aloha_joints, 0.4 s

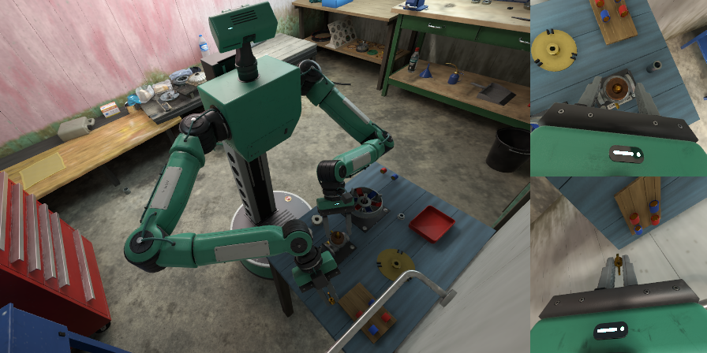R joints 79 50 -85 108 -130 70 -94, 677 -241 148, 58 1 -82, 31 92 23, 14. L joints 53 17 -67 114 -147 88 46, 547 -61 120, 49 -31 -81, -54 -84 0, 59. Torso joints 628. Base. Camera 812 -440 885, -60 34 -72, 60 79 -14
[0.928, 0.293, -1.163, 1.986, -2.562, 1.536, 0.799, 0.53, 1.371, 0.873, -1.492, 1.879, -2.260, 1.216, -1.637, 0.12, 0.628, 0.000, 0.000, 0.000]

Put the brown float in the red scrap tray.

[0.900, 0.301, -1.185, 1.970, -2.594, 1.499, 0.796, 0.51, 1.370, 0.873, -1.492, 1.879, -2.260, 1.216, -1.637, 0.00, 0.628, 0.000, 0.000, 0.000]
